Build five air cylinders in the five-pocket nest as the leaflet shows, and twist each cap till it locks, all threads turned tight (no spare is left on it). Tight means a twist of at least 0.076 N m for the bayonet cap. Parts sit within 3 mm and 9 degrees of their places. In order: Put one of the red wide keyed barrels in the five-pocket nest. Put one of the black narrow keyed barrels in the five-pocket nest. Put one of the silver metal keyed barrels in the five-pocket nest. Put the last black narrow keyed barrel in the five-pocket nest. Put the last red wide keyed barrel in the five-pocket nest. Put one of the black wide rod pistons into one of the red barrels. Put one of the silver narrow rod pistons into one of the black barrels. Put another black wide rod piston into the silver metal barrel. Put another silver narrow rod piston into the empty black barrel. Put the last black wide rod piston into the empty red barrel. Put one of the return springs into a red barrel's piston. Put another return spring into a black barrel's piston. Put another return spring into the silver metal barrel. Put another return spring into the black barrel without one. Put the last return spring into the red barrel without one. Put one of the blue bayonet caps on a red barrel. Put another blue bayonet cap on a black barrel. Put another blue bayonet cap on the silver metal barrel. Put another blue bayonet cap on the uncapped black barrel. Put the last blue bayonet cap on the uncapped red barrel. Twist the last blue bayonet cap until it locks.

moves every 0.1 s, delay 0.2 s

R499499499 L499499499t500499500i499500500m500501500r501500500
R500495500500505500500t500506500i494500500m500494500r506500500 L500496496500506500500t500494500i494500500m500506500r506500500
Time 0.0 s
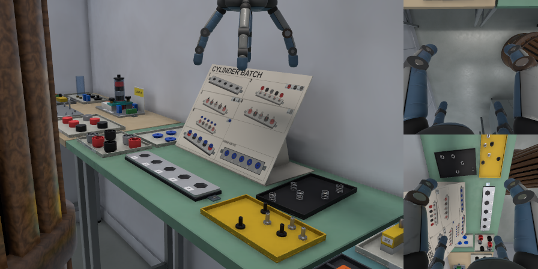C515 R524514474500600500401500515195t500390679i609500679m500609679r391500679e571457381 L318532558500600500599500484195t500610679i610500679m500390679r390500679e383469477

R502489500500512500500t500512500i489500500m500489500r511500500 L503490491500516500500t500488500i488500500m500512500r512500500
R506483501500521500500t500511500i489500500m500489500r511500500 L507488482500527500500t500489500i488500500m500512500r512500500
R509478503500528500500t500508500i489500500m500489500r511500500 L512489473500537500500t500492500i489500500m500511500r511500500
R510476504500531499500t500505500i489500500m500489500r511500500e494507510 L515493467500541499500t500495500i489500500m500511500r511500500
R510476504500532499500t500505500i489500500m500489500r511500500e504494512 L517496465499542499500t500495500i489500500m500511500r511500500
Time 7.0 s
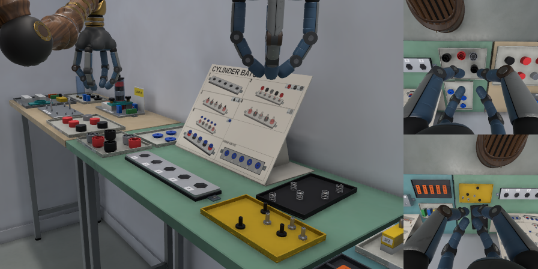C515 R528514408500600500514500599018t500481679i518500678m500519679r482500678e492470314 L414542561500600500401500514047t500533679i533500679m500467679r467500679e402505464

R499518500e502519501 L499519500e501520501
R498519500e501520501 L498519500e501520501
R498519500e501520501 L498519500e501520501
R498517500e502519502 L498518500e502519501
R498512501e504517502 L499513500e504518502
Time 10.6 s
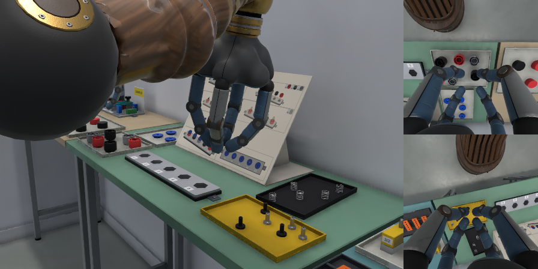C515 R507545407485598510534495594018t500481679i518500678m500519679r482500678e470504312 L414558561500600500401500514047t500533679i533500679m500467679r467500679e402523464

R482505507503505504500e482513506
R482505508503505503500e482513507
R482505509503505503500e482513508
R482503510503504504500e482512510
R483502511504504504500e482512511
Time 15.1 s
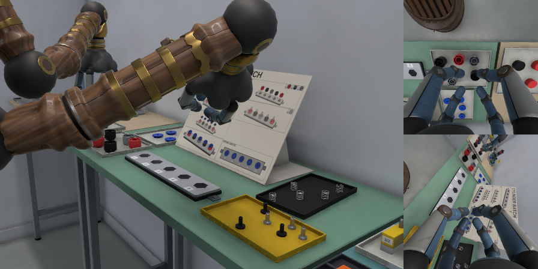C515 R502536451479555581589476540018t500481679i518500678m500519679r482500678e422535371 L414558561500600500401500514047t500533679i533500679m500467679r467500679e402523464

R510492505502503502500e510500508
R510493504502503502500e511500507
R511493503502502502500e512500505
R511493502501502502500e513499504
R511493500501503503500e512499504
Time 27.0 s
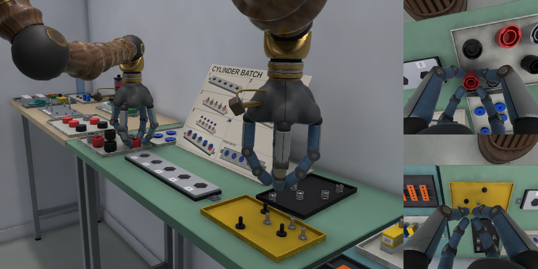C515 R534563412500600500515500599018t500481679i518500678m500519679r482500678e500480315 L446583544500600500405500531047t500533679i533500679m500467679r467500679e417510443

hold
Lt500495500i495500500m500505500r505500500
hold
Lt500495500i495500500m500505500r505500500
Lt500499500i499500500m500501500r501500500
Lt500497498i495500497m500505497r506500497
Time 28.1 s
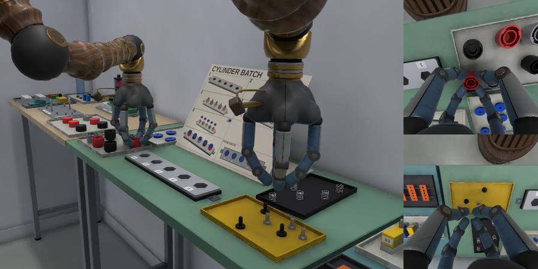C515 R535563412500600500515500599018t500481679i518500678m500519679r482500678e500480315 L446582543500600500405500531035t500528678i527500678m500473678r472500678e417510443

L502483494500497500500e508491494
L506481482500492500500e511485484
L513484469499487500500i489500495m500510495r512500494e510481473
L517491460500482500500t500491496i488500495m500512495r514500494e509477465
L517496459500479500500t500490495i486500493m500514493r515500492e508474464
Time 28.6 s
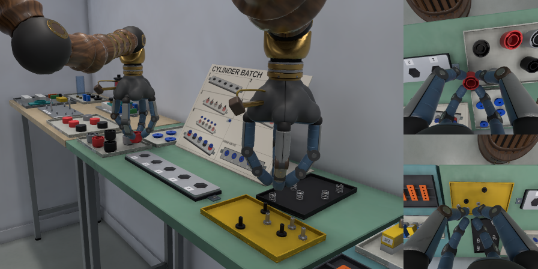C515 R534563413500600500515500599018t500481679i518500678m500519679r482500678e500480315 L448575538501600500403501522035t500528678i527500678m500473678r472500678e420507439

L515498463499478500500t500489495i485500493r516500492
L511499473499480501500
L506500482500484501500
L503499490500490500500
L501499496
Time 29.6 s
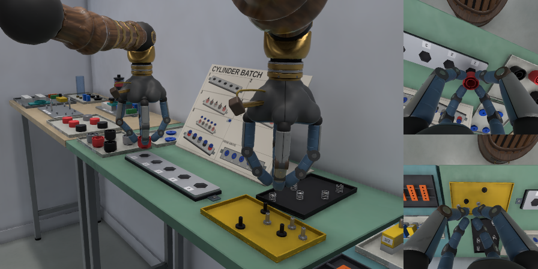C515 R534563412500600500515500599018t500481679i518500678m500519679r482500678e500480315 L457574517500600500402501478035t500528678i527500678m500473678r473500678e424491419

L499508500
L499516500500501500500
L499515501
L499510501
L499507500i490500495r510501495
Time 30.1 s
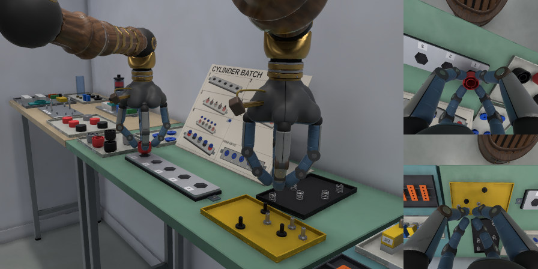C515 R535563412500600500515500599018t500481679i518500678m500519679r482500678e500480315 L457579517500600500402500479035t500528678i527500678m500473678r473500678e423493420

L499504500
L499502500
Lr511500495
Lt500492496i490500495m500510496r512500495
Li491500496m500509496r511500495
Lt500494497i493500497m500507497r508500496
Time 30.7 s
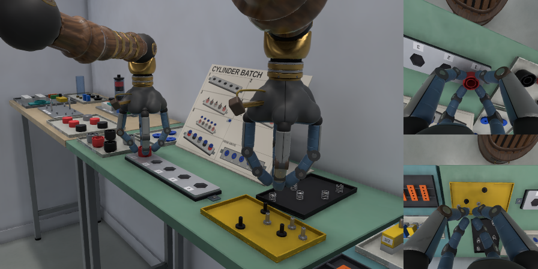C515 R534563412500600500515500599018t500481679i518500678m500519679r482500678e500480315 L458581517500600500402500479035t500528678i527500678m500473678r472500678e422494421

Lt500498499i498500499m500502499r503500499
Lt500501500i501500500m500499500r499500500
Lt500501500i501500500m500499500r499500500
Lt500502500i502500500m500498500r498500500
Lt500502500i502500500m500498500r498500500
Lt500502500
L498499500i502500500
L498497500t500501500i502500500m500498500r498500500
L499490500t500501500e506494499
L497483501500501500500i502500501m500498501
L489481507500504500500m500498501
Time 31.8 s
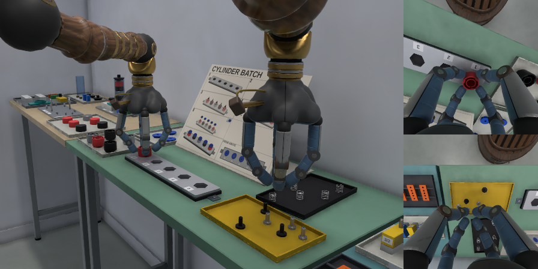C515 R535563412500600500515500599018t500481679i518500678m500519679r482500678e500480315 L458581517500600500402500479043t500532678i531500678m500470678r469500678e422494420

L479482513500509500500
L468488519499514500500
L461494523499518500500
L458499525500520500500t500501501e485525520
L460502524500520500500e483525521
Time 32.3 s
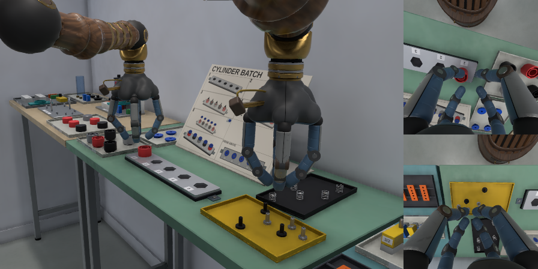C515 R535563412500600500515500599018t500481679i518500678m500519679r482500678e500480315 L449572522500600500400500493046t500532678i533500679m500467679r467500678e421497422

L466505521500519500500e481524520
L472508516500518500500
L482510510500515500500
L491509505500511501500
L495505502500506501500
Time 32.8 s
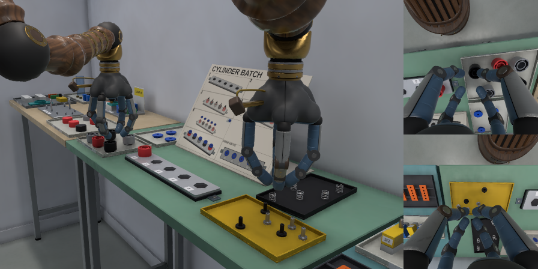C515 R534563412500600500515500599018t500481679i518500678m500519679r482500678e500480315 L430574534501600500405500530047t500534679i533500679m500467679r467500678e411510432

hold
L499500500
hold
hold
hold
L498500500
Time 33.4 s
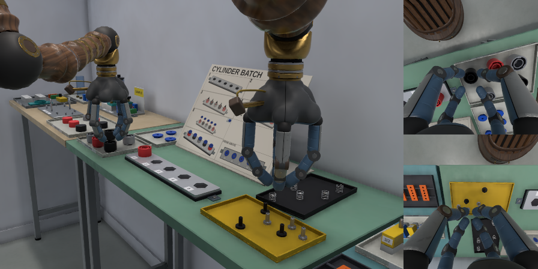C515 R535563412500600500515500599018t500481679i518500678m500519679r482500678e500480315 L428577536500600500408500540047t500534679i533500679m500467679r467500678e407513434

L498501500
hold
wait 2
L499507501500500499500
L499514500
L499513500
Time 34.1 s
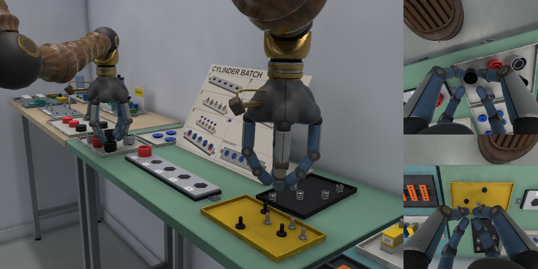C515 R535563412500600500515500599018t500481679i518500678m500519679r482500678e500480315 L428577535500600500408500540047t500534679i533500679m500467679r467500678e407514434

L499508500
L498504500
hold
hold
Lt500496500i497500500m500503500r502500501
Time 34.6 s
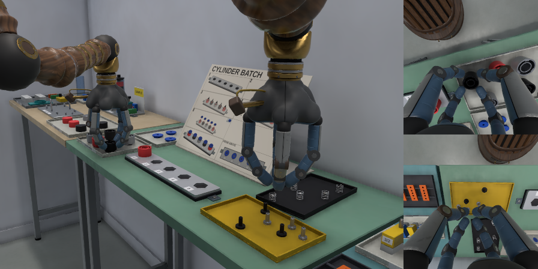C515 R534563412500600500515500599018t500481679i518500678m500519679r482500678e500480315 L428583536500600500408500540047t500534679i533500679m500467679r467500678e406514434

L499500500t500494500i495500500m500505500r504500501
Lt500494500i495500500r505500500
Lt500495500i495500500m500505500r506500500
Lt500497498i496500498m500504498r504500498
Lt500494496i491500495m500510495r509500495
L499499500t500490494i486500492m500514492r514500492
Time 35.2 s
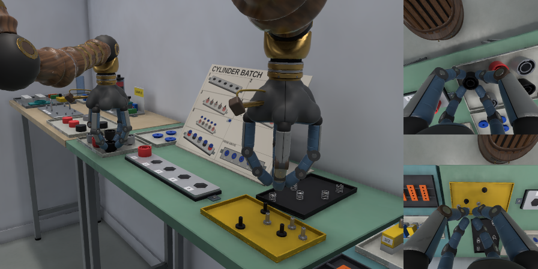C515 R535563412500600500515500599018t500481679i518500678m500519679r482500678e500480315 L428583536500600500408500540037t500528680i529500679m500471679r471500679e406514434

L498493500t500492497i489500495m500511495r511500495
L499485500
L503477497499497500500t500493496
L509472492499493500500m500511495
L520475483500490500500t500492496i488500495m500512495r511500495e518481485
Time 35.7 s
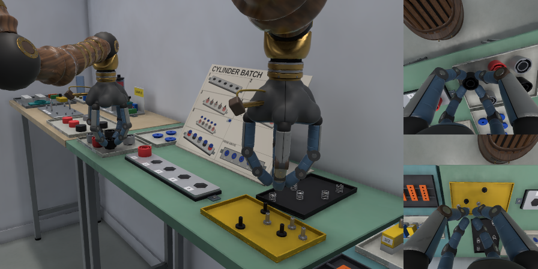C515 R535563412500600500515500599018t500481679i518500678m500519679r482500678e500480315 L428579535500600500408500540035t500527679i528500678m500472678r473500678e406514434

L529482476500488500500t500491496i486500494m500514494r513499494e519476478
L533490472500487500500t500490496i485500493m500515493r515499493e517475476
L535496471500486500500t500489495i484500492m500516492
L535499470500486500500r515500492
L535500471500487500500
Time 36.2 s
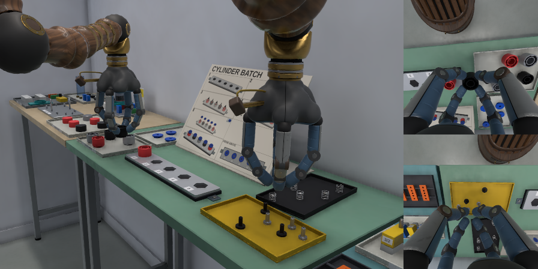C515 R535564412500600500515500599018t500481679i518500678m500519679r482500678e500480315 L440568525501600500402501521035t500527678i527500678m500472678r473500678e415504425

L535501471500487500500
L534502472500486499500e510476483
L529506475500486499500e509479486
L522509480500487500500e507486491
L513510488500490500500e504492496
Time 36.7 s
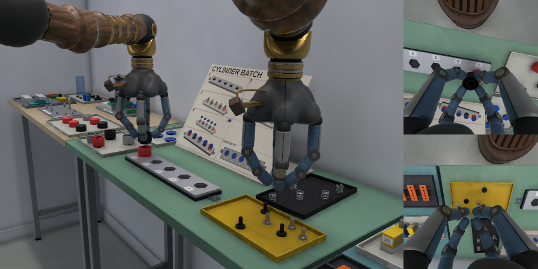C515 R534563412500600500515500599018t500481679i518500678m500519679r482500678e500480315 L461569509500600500400500494035t500527678i527500678m500472678r473500678e420491414

L505510495500492499500e503496499
hold
L499501500t500491496i487499494m500514494r512500495
Lt500492496i488499494m500512494r510500495
Lt500493497i489499495m500511495r509500496
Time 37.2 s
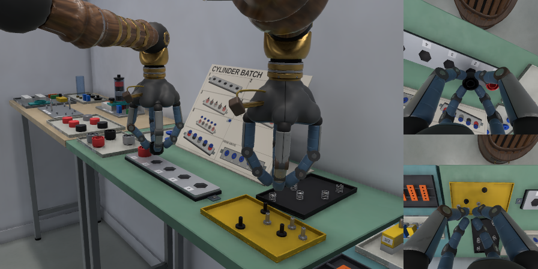C515 R534564412500600500515500599018t500481679i518500678m500519679r482500678e500480315 L468574503500600500403500476035t500527678i527500678m500472678r473500678e422487411

L498501500
L498508501500498500500
L498515501500497501500
L498515501
L498511500
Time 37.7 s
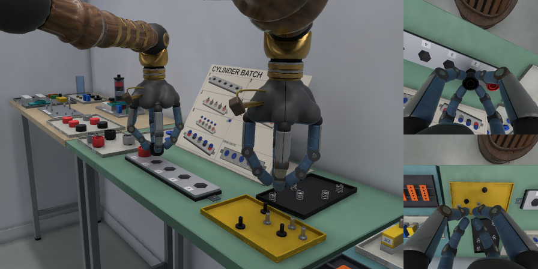C515 R535563412500600500515500599018t500481679i518500678m500519679r482500678e500480315 L468576503501600500403501475035t500527678i527500678m500472678r473500678e422487411

L498507500m501511495
L499504500i489500495
Lt500492496i488500494m501512494r511499495
Lm501513494r512499495
Lt500491495i487499493m501514493r513499494
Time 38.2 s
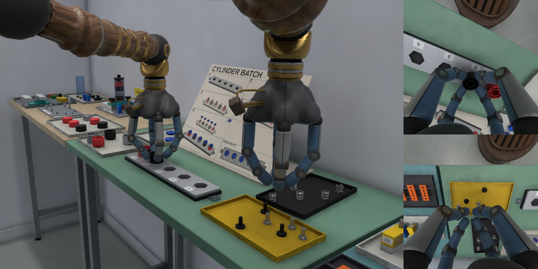C515 R534563412500600500515500599018t500481679i518500678m500519679r482500678e500480315 L468582503500600500403500474035t500527678i527500678m500472678r473500678e421489413

hold
Lt500493497i489500495m500511495r510500496
Lt500498500i496500499m500504499r503500499
Lt500501500i501500500m500499500r499500500
Lt500501500i501500500r499500500
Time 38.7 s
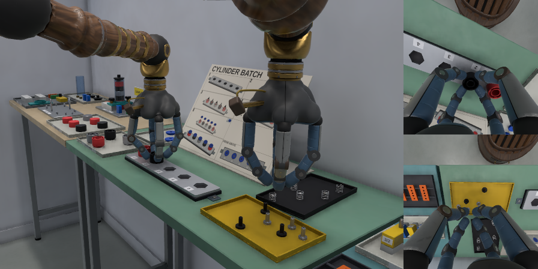C515 R535563412500600500515500599018t500481679i518500678m500519679r482500678e500480315 L468582503500600500403500474035t500527678i527500678m500472678r473500678e421489413

Lt500502500i502500500m500498500r498500500
Lt500502500i502500500m500498500r498500500
Lt500503500i503500500m500497500r497500500
Lm500498500
Lt500502500m500498500
Lr498500500
L498498500t500501500i501500500
L498491500
L498483502
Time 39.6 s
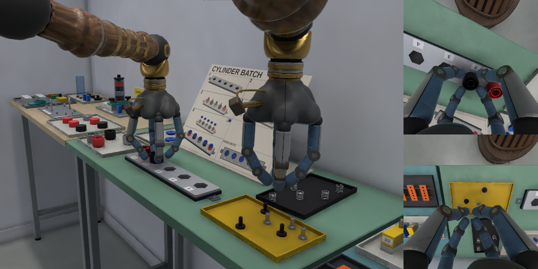C515 R534563412500600500515500599018t500481679i518500678m500519679r482500678e500480315 L468582503500600500403500474045t500532679i532500678m500468678r468500678e421489413

L493480511500502500500
L486481523500504500500e508501511
L480488534500506500500e509507520
L476494541500508500500e507514527
L474498544500509500500e506518531
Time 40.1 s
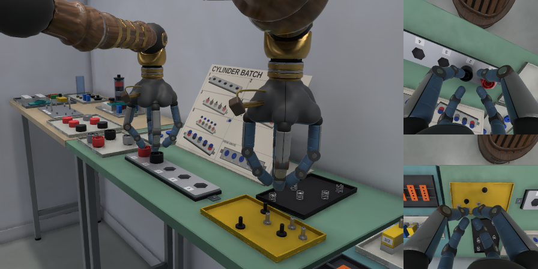C515 R535563412500600500515500599018t500481679i518500678m500519679r482500678e500480315 L465574508500600500403500477046t500533679i533500678m500467678r467500678e423489414

L474500544500509499500e505518533
L475500543500508499500
L475499543500508500500
L474500543500509500500
L475502542500509499500e500515537
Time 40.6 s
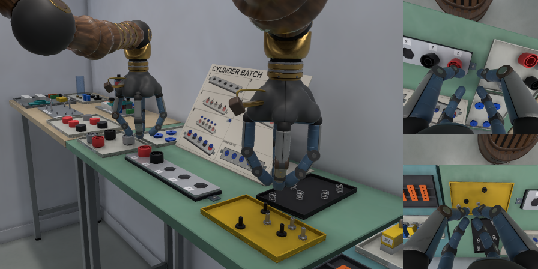C515 R535563413500600500515500599018t500481679i518500678m500519679r482500678e500480315 L452572532500600500400500493046t500533679i533500678m500467678r467500679e426498431

L478505536500508499500
L482507528501508500500
L488509518501507500500
L494509509501505499500
L497505503
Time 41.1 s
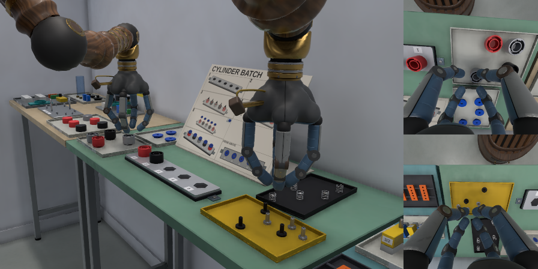C515 R534563413500600500515500599018t500481679i518500678m500519679r482500678e500480315 L440574553500600500401500510046t500533679i533500678m500467678r467500679e424507450

hold
L499500500500500500500
hold
L499501500
L499507500
